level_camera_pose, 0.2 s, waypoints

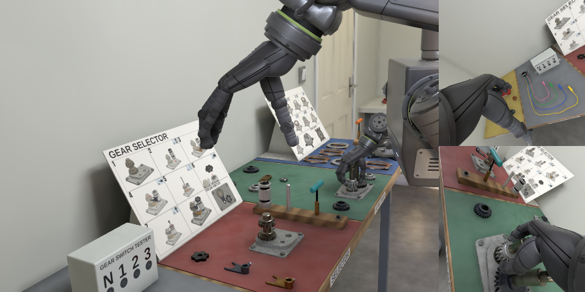R 405 468 1306, -1 100 -1, -100 -1 -8, 41, tips 12 13 104, 20 66 105, 5 67 105, -8 36 48, -18 34 44. L 31 118 500, 0 100 0, 97 0 -25, 81, tips 13 10 103, 18 -89 104, 3 -90 105, -11 -90 102, -24 -88 86. Base. Camera 514, -1 24 97, 100 6 0
R601617576499600499400499492041t500500500i500500500m500500500r500500500l500500500 L508529375500600500597500475081t500500500i500500500m500500500r500500500l500500500 B500500500

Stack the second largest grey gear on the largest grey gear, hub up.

R601612577499600499400499492057t500489500i500510500m500510500r500498504l501499503
